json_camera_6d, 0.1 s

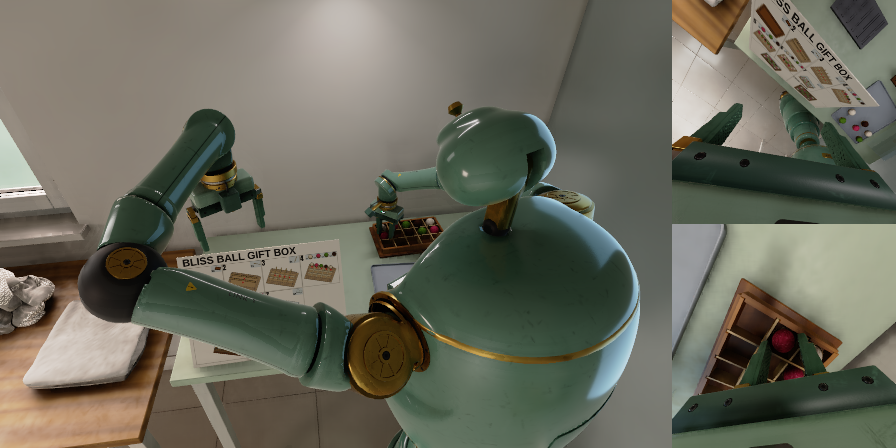R 179 31 1342, 3 79 61, -81 -34 48, 38. L -207 17 745, 3 79 61, 81 -38 44, 110. Base. Camera 891, -3 -79 -61
{"right": {"position": [0.179, 0.031, 1.342], "rotation": [-0.591, 0.508, -0.627, -0.806, -0.339, 0.485], "gripper": 0.038}, "left": {"position": [-0.207, 0.017, 0.745], "rotation": [-0.581, -0.481, 0.657, 0.813, -0.377, 0.444], "gripper": 0.110}, "base": [0.000, 0.000, 0.000]}

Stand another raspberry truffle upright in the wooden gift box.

{"right": {"position": [0.179, 0.031, 1.342], "rotation": [-0.591, 0.508, -0.626, -0.806, -0.340, 0.485], "gripper": 0.045}, "left": {"position": [-0.207, 0.017, 0.745], "rotation": [-0.581, -0.481, 0.657, 0.813, -0.376, 0.444], "gripper": 0.110}, "base": [0.000, 0.000, 0.000]}
